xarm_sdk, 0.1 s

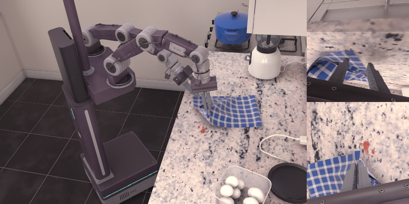R 287 -658 103, 3 -19 -98, -82 56 -14, 6. L 379 -458 26, 33 -68 -66, 90 44 0, 44. Camera -449 -1647 1139, 33 71 -62, 87 -49 -10
right.set_servo_cartesian([287.0, -658.4, 103.3, -172.0, -8.0, -125.6])
right.set_gripper_position(49)
left.set_servo_cartesian([379.2, -457.9, 26.3, 179.9, 49.0, 115.8])
left.set_gripper_position(340)

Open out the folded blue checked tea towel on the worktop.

right.set_servo_cartesian([277.7, -661.3, 87.2, -172.0, -6.4, -125.6])
right.set_gripper_position(34)
left.set_servo_cartesian([376.6, -472.0, 25.0, 178.9, 50.2, 114.5])
